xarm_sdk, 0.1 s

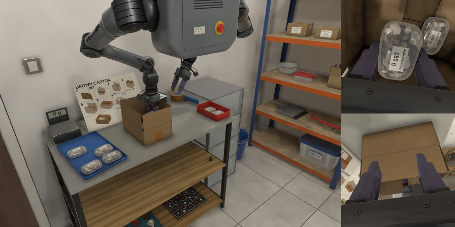R 337 -138 226, -4 53 -85, -100 -6 0, 57. L 292 53 131, 0 0 -100, 100 6 0, 55. Base. Camera -770 594 714, 76 -47 -44, -54 -84 -3
right.set_servo_cartesian([336.6, -138.4, 225.9, 179.9, 32.0, -86.4])
right.set_gripper_position(512)
left.set_servo_cartesian([292.0, 53.3, 130.8, -179.8, -0.1, 93.6])
left.set_gripper_position(500)
base.move(0.0, 0.0, 0.0)

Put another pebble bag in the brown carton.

right.set_servo_cartesian([336.8, -138.7, 225.7, 179.9, 32.1, -86.4])
left.set_servo_cartesian([292.2, 54.7, 78.8, -180.0, 0.1, 93.6])
left.set_gripper_position(364)
base.move(0.1, -0.1, 0.0)
